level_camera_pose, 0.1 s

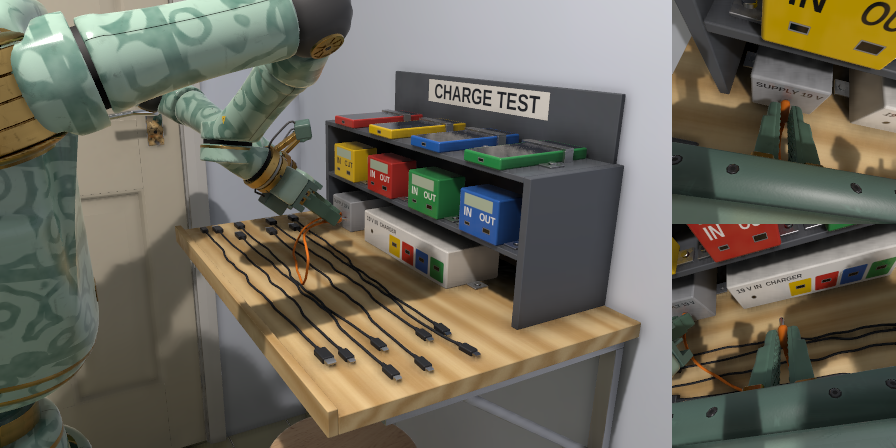R -14 288 946, 69 64 34, 45 0 -89, 10. L -14 334 1128, 68 65 34, 45 -1 -89, 10. Base. Camera 372, 0 30 95, 100 1 0
R497572486569564534545500411010 L497583532568565534545499411010 B500500500

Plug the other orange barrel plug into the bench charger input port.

R497572487569564534545500411000 L498584533568564534545499411005
